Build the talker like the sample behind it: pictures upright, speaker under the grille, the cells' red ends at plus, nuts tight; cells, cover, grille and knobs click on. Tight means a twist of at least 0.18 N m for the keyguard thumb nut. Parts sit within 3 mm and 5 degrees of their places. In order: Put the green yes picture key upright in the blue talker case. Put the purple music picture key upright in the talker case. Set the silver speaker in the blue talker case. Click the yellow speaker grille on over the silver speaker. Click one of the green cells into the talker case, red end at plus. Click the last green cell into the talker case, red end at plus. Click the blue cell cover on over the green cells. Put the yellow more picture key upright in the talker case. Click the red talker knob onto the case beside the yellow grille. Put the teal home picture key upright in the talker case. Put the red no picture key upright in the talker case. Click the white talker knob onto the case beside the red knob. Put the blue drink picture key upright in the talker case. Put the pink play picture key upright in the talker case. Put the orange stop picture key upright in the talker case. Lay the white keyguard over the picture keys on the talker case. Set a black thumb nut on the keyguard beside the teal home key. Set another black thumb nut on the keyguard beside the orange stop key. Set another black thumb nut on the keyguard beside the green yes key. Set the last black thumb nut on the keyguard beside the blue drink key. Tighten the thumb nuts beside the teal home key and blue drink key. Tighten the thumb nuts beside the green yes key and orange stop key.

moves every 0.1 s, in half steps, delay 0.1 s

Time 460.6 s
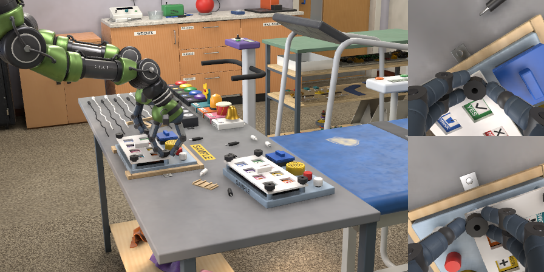C518 R470632625491600500400491498018t500481646i512514647m488518646e389546579 L452631681492600504591509460018t500519646i512485647m488482646e359546673

R498498496500628500500t500517494i500491496m500487496 L495498496499628502500t500485494i500508496m500508497
R498498496500632500500t500517493i500490495m500486495 L493498496499632502500t500484494i500509496m500509497
R495498496500632500500t500512495i500492496m500488496 L493498496499632502500t500483493i500511496m500511497
R495496496497632500500 L491498498499632502500i500512496
R494496498499632502500t500513495i500489496m500486495 L492498501500632503500t500483493m500511496
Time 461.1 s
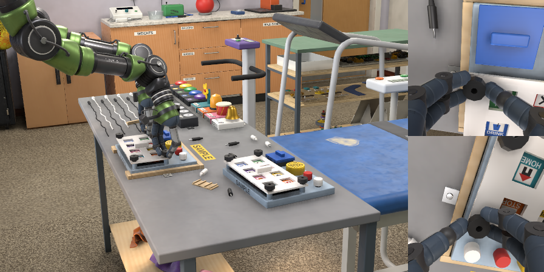C518 R470632625495600508440490580014t500484645i512514646m488517647e397542587 L451632681499600509521509403015t500517645i512485646m488483646e369542677

R496496499499632502500t500514494i500488495m500484494 L492498501500632503500
R496498499499630502500t500515494i500487495 L492498501500630503500
R497496497499630502500 L492498503500630503500
R497496497500632500500 L492498503500632503500
R497496497502632501500 L493498505502632501500
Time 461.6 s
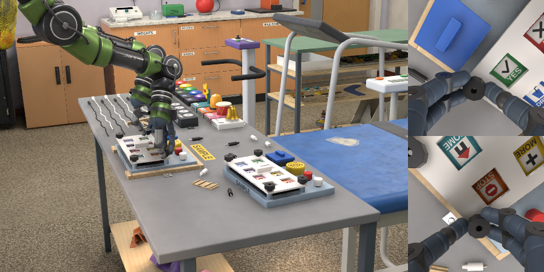C518 R469632625503600508535491593014t500484645i512514646m488517647e410534594 L451632681507600506429509430015t500516645i512485646m488483646e383535677

R497496497502632501500 L493498505502632501500
R497496497502632501500 L496498505502630501500
R498498499502634501500 L496498505503630500500
R498498499502634501500 L498498506503632500500
R498496499502634501500 L499498504503632500500
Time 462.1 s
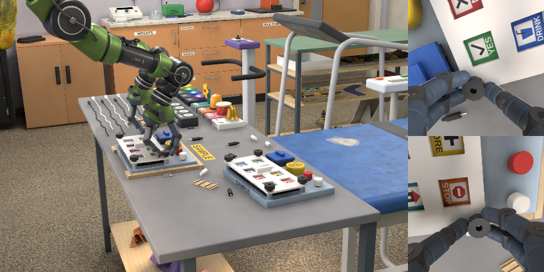C518 R469632626509600501597491521014t500484645i512514646m488517647e415532591 L451632681509600497403509522015t500516645i512485646m488483646e387533673

R497498497502632501500 L499498504503632500500i500514495m500512496
R498498496502632501500 L500498503503632500500
R497498497503634500500 L500498503503632500500
R497498497503634500500 L502498501503632500500
R497498497503634500500 L500498500501630498500
